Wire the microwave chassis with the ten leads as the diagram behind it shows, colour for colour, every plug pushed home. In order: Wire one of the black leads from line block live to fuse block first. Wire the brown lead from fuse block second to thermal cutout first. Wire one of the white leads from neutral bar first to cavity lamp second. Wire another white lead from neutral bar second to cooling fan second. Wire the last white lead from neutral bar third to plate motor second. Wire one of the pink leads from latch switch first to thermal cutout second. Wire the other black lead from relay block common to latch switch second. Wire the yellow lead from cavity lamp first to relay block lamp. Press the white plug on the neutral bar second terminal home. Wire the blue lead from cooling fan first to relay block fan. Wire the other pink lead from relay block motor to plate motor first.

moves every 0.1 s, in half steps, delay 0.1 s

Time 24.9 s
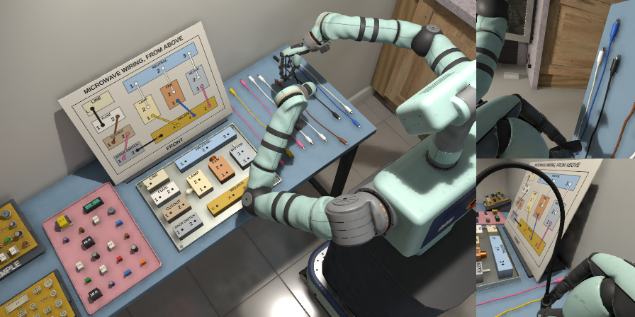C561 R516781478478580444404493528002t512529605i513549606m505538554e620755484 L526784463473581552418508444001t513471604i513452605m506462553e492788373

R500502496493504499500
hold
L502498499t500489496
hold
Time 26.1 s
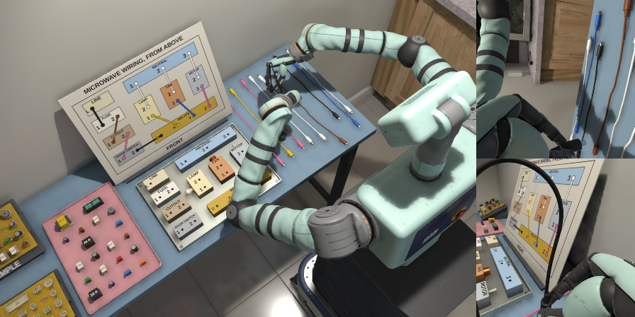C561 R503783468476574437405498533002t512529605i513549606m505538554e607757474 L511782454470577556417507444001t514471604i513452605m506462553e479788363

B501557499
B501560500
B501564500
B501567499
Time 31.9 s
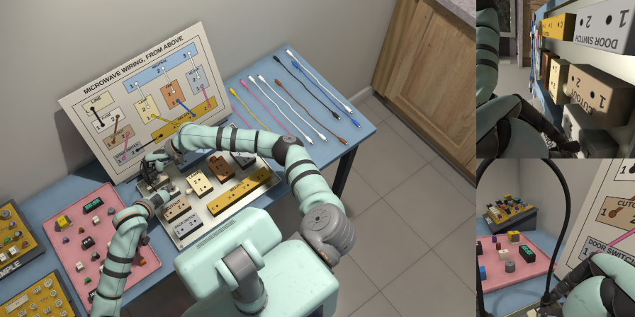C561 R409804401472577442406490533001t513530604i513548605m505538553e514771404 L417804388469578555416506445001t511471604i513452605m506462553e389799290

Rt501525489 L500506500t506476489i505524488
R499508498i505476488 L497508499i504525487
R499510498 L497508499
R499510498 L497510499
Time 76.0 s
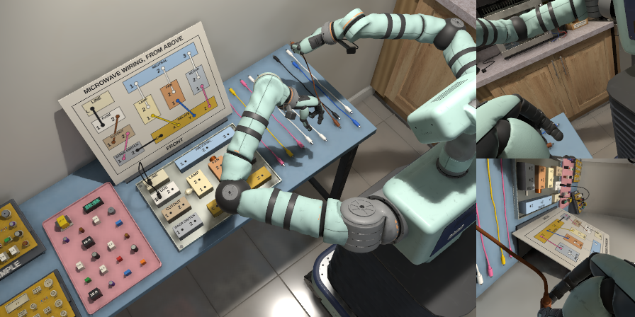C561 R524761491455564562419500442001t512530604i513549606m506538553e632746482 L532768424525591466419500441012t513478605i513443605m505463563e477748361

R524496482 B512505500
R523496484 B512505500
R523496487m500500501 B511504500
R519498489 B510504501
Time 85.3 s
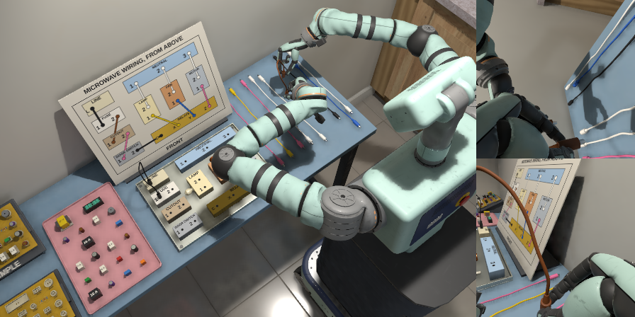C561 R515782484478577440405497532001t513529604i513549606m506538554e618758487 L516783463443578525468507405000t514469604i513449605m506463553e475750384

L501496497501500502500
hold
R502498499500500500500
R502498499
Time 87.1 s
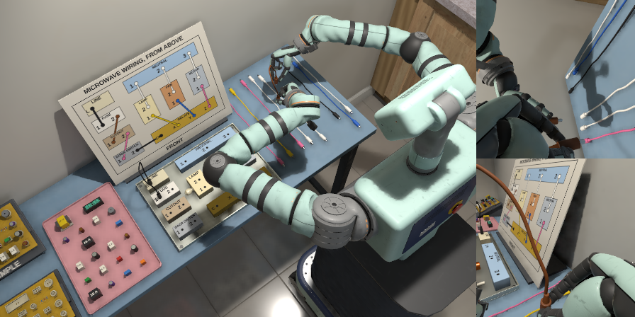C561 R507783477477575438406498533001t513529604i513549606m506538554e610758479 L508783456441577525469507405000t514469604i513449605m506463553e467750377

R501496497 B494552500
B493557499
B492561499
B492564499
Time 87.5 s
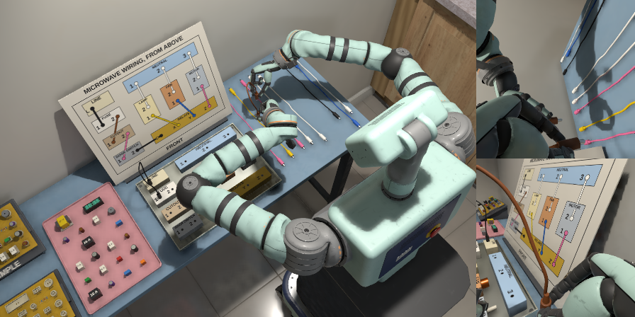C561 R490783461477575438406498533001t513529604i513549606m506538554e594758464 L491783441441577525469507405000t514469604i513449605m506463553e451750362

B492567499
B492569500
B492568500
B492567499
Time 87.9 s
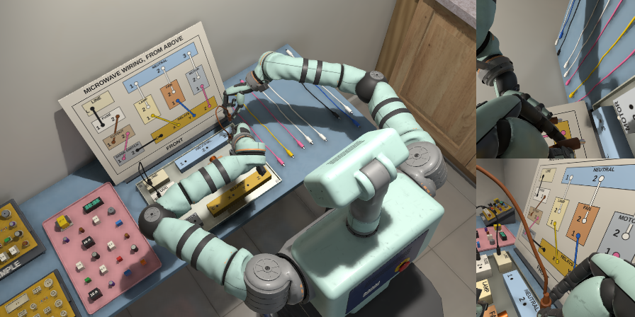C561 R469783441477575439406498533001t513529604i513549606m506538554e572758444 L470783421441577525468507405000t514469604i513449605m506463553e429750343

B492566499
B492564499
B492559499
B493554500
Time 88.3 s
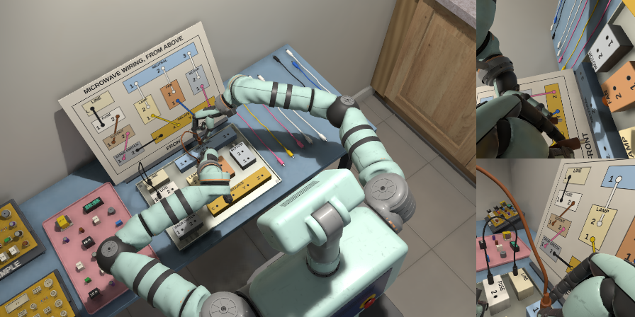C561 R447783421477575439406498534001t513529604i513549606m506538554e551758424 L448783401441577526468507406000t514469604i513449605m506463553e407750323

L505496502500500500500 B494549500
B495542499
B496535499
B497528500
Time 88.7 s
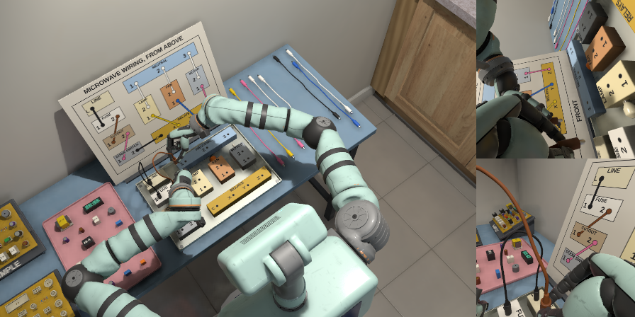C561 R430783406477576439406498534001t513529604i513549606m506538554e535758409 L431783386442577526468507406000t514469604i513449605m506463553e391750308

B497520500
B498512500
hold
hold
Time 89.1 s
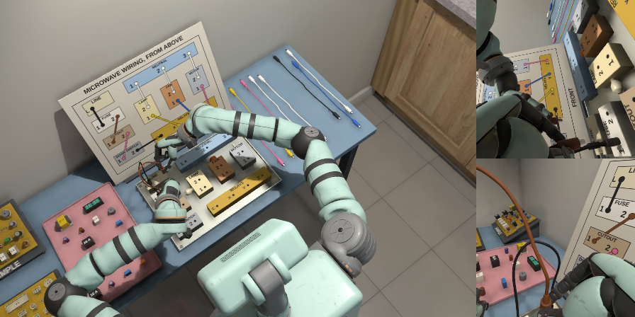C561 R423783400477576439406498534001t513529604i513549606m506538554e528758402 L424783379442577526468507406000t514469604i513449605m506463553e384750302

hold
hold
hold
hold
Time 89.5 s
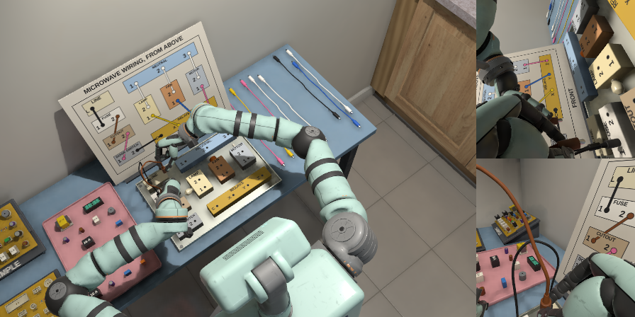C561 R424783400476575439406498534001t513529604i513549606m506538554e528758402 L425783380441577526468507406000t514469604i513449605m506463553e384750302

R505526488502500499500 L502526487498500501500
R510556481503500498500 L505556481498500504500
R509562479 L505562481498500504500
R506554483502500499500 L504554482498500504500
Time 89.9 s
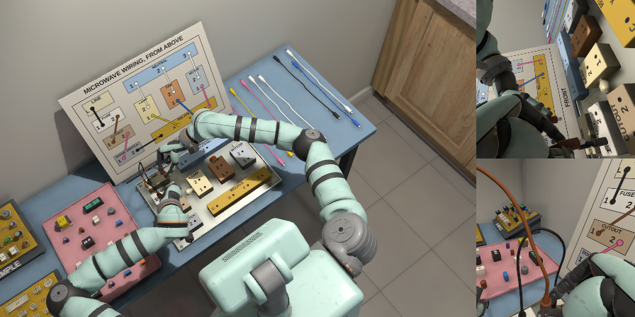C561 R425789398477576440406498534001t513529604i513549606m506538554e529762402 L425789378441576525468506406000t514469604i513449605m506463553e384754301

R505544488 L504544486
R503534494502500499500 L502534492
R502518496 L502518495
hold
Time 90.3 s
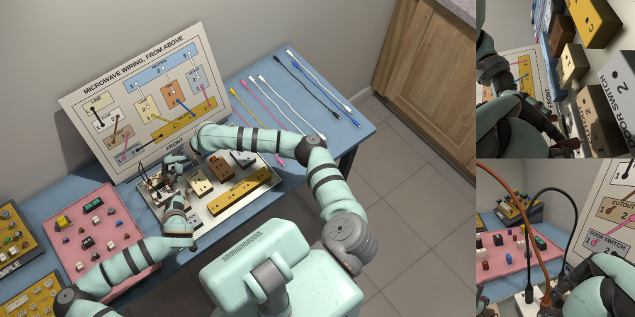C561 R425800396478577440406499534001t513529604i513549606m506538554e530767400 L425800375439576524468504405000t514469604i513449605m506463553e384761299

hold
hold
R502498499501500502500 L503502501497500499500
R502502499500500504500 L504506500495500498500
R502504499 L504504500
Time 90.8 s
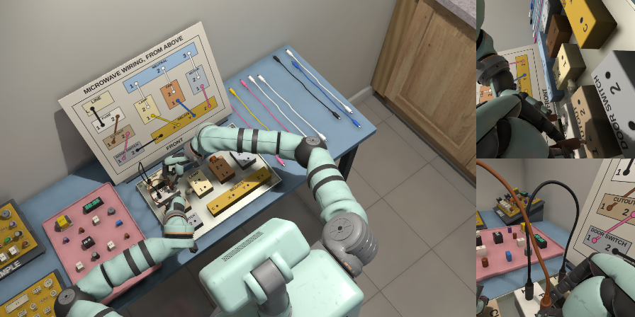C561 R426801396477577441406498534001t513529604i513549606m506538554e530768400 L425801375439576523468503405000t514469604i513449605m506463553e385761299

R502504499 L502504499
R503504498 L501504497
R502504496 L501504497
R501504497 L501504497
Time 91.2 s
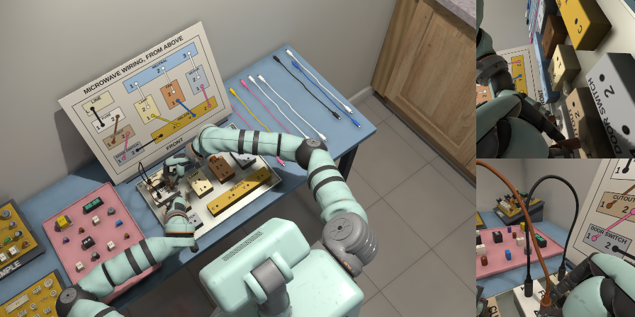C561 R426803396476577440406497534001t513529604i513549606m506538554e530770400 L426803375440577522468502405000t514469604i513449605m506463553e385762300

R502504499 L501504497
R502504499t501509497 L499504498
R502506499t501511496i502490497m499500499 L499506498
Rt501512495i502488496
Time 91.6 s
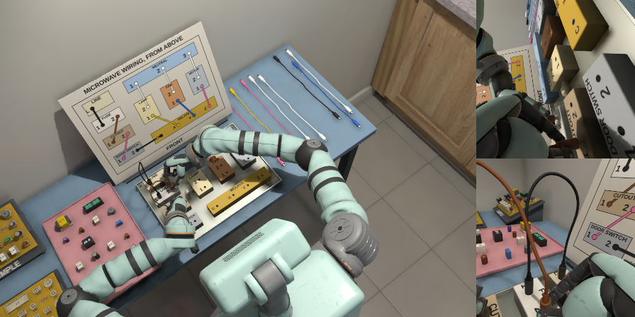C561 R426803396476577440406497534001t513530604i513549606m506538554e530770399 L426803375440577522468502405000t513469604i513449605m506463553e385763300

Rt500513495i502486495
Rt500514495i502484494
Ri503483494
hold
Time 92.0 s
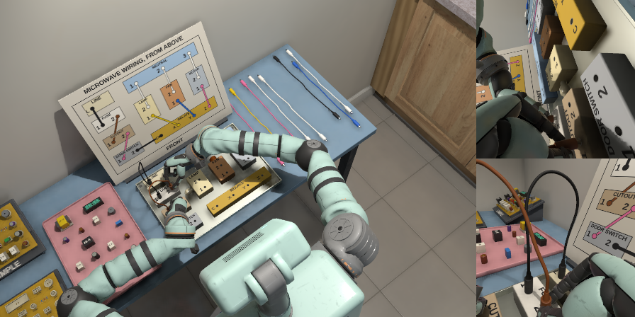C561 R426804396476577440406497534000t514531604i513549606m505538553e530771399 L426804375440577522468502405000t512469604i513449605m506463553e385763299

Ri503484494 L501502497t503488496i502512496m500499500
L501504497i502513496
L501504497
L501506497
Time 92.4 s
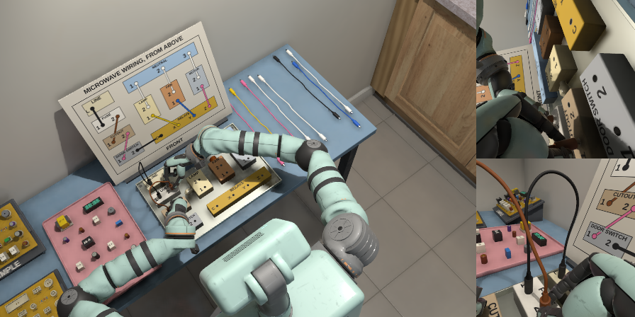C561 R426804396476577440406497534000t514530604i514549606m505538553e530771399 L426804375440577522468502405000t512468604i513449605m506462553e385763299

Li502513495
L500500500
L498498501
hold
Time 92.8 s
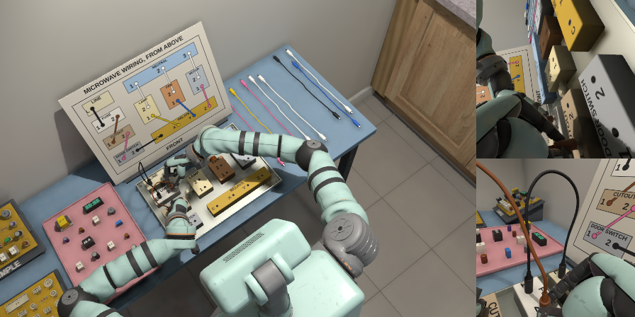C561 R426804396476577440406497534000t514530604i514549606m505538553e530771399 L426804375440577522468502405000t512469604i513450605m506462553e385764299

hold
hold
L502498499
Lt502490497i501509497
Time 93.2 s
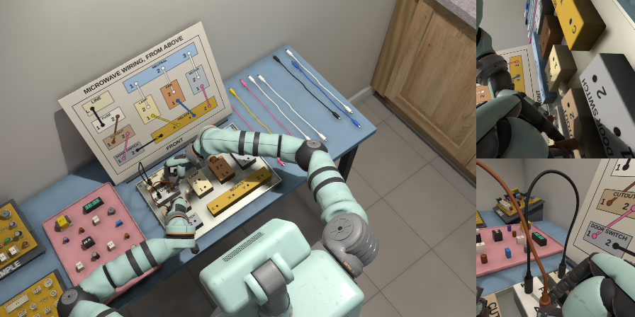C561 R426804396476577440406497534000t514530604i514549606m505538553e530771399 L426804375440577522468502405000t512469604i513450605m506462553e385763299

Lt501497499i501503499
Lt500501500i500499500
Lt500501500i500499500
Lt500502500i500498500
Lt500502500i500498500
hold
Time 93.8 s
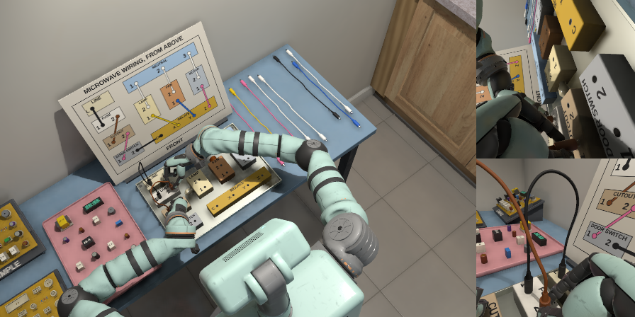C561 R426804396476577440406497534000t514530604i514549606m505538553e530771399 L426804375440577522468502405004t512471605i513447605m506462553e385763300

Lt501502500
Lt501503500i500501500m500500502
Li500501500m500502504
Lm500501507
Lm500500504
Lm500500503
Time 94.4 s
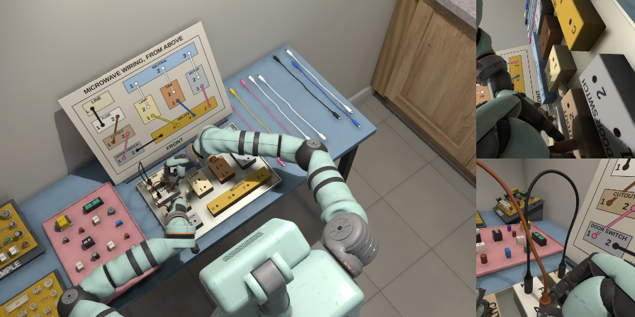C561 R426804396476577440406497534000t514530604i514549606m505538553e530771399 L426804375440577522468502405007t513475605i513447605m506463558e385763300

Lm500500502
L499494498i500499500
L499492498m500500502
L500492500
hold
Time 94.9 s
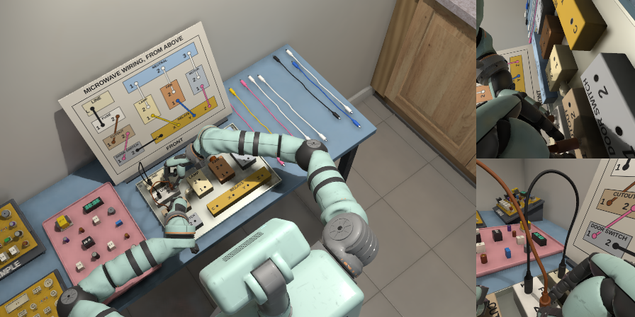C561 R426804396476577440406497534000t514530604i514549606m505538553e530771399 L426804375440577522468502405007t513475605i513446605m506463561e385763300

Lm500500501
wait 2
L503500498
L505500497e502496503
hold
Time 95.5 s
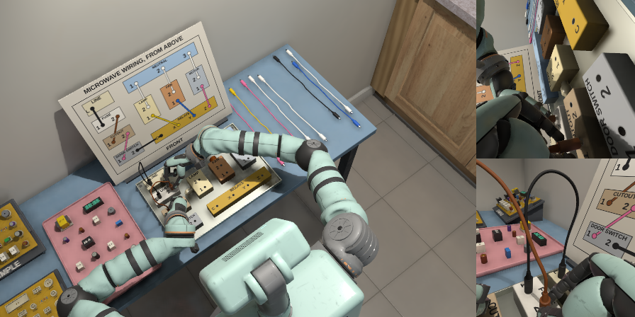C561 R426804396476577440406497534000t514530604i514549606m505538553e530771399 L426804375440577522468502405007t513475605i513446605m506463562e385763300

hold
L502498499
hold
hold
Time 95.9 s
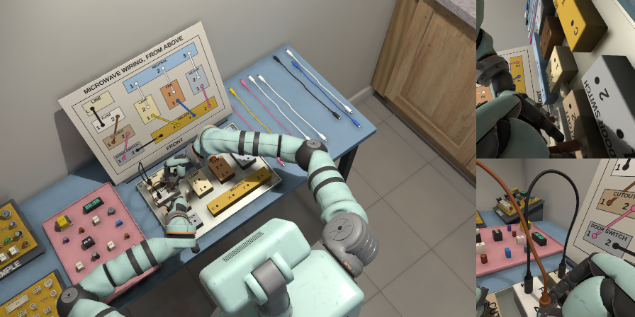C561 R426804396476577440406497534000t514530604i514549606m505538553e530771399 L426804375440577522468502405007t513475605i513446605m506463562e385762300

hold
Lt500495500i500504500
hold
Lt500495500i500505500
Li501505500
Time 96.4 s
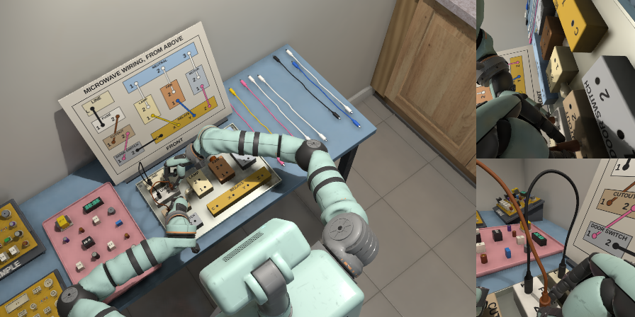C561 R426804396476577440406497534000t514530604i514549606m505538553e530771399 L426804375440577522468502405003t513472605i513449605m506463562e385762300

Lt500498499i500502499
Lt500494498i501506498m500500499
Lt501489496i501509496m500500497
Lt501488496i502510496
Lm500500497
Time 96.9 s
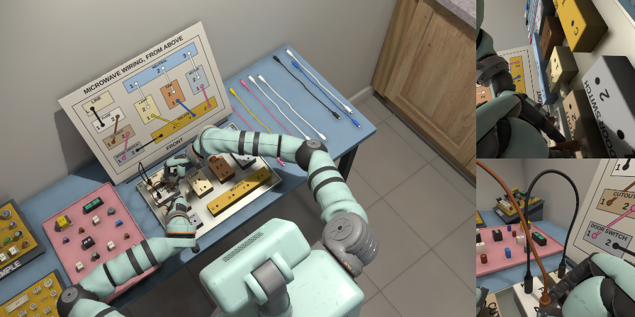C561 R426804396476577440406497534000t514530604i514549606m505538553e530771399 L426804375440577522468502405001t513471604i513450605m506463561e385762300

Lm500500497
Li501510497
Lm500500497
hold
Rt501521491i503478490 L501498497t502483494i503516494m500500497
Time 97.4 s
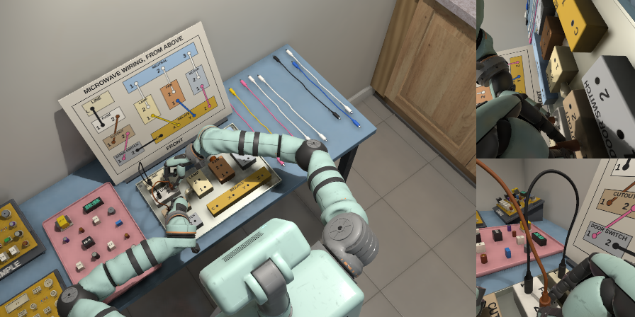C561 R426804396476577440406497534000t514530604i514549606m505538553e530771399 L426804375440577522468502405001t513470604i513450605m506463557e385762300

R501504497t502524489i504475488 L499500498t503476490i505523489
R502506499 L499502498t503476489
R502506499i504475487 L499504498t503476489i505524488m500499499
R501508497 L499506498i505524488m500499499
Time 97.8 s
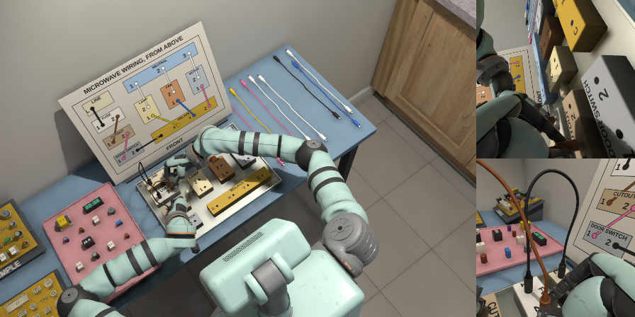C561 R426804396476577440406497534000t514531604i513549606m505538553e530771399 L426804375440577522468502405000t513469604i513451605m506463554e385763300

R501510497 L499510498
R501512497 L498512497
R501514497 L498512497
R501516497 L496514498
